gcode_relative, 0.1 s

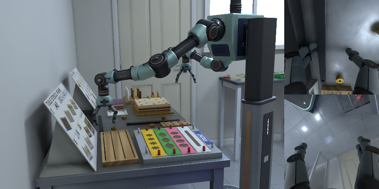R 596 -183 117, 0 0 -100, 87 49 0, 126, tips 0 -75 145, 12 74 146, -12 74 147. L 401 688 16, 0 0 -100, -47 -88 0, 74, tips 0 46 145, 12 -45 146, -12 -45 146. Base. Camera -859 1430 450, 77 -61 -20, -63 -78 -3

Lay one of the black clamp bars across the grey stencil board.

T2 G91 G1 X-0.3 Y0.2 Z0.5 A0.0 B0.0 C0.0 S71.0
T2 M100 (thumb) 0.0 -4.3 -0.4
T2 M100 (index) 0.0 4.6 -0.2
T2 M100 (middle) 0.0 3.9 -0.1
